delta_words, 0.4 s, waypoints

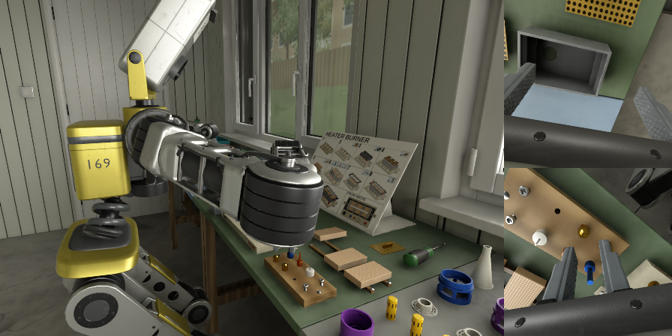R 72 325 601, 0 100 0, -96 0 26, 26. L -171 336 1150, 0 100 0, -91 0 -41, 110. Base. Camera 398, 0 23 97, 100 1 0

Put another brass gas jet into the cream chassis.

R right 1 down 17 near 10 ccw 10 L right 0 B500500500
